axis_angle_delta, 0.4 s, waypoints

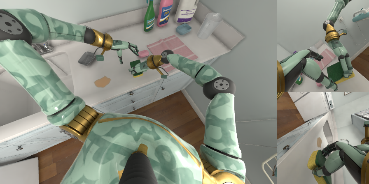R 409 144 111, 29 32 -90, -57 82 10, 48, tips 13 8 104, 18 68 106, 4 70 105. L 421 195 191, 10 -27 -96, -68 69 -27, 81, tips 13 8 104, 18 -85 105, 3 -87 105. Camera 112 24 562, 36 14 -92, 36 -93 0

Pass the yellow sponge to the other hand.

right position: -0.8 -0.5 0.7; rotation: -0.15 -0.17 0.97 11.4; gripper: 3.3; thumb: 0.0 0.4 0.0; index: 0.0 -0.2 0.0; middle: 0.0 -0.2 -0.1
left position: -0.1 -0.6 -0.1; rotation: 0.01 0.07 -1.00 1.9; thumb: 0.0 0.0 0.0; index: 0.0 -0.2 0.0; middle: 0.0 0.0 0.0
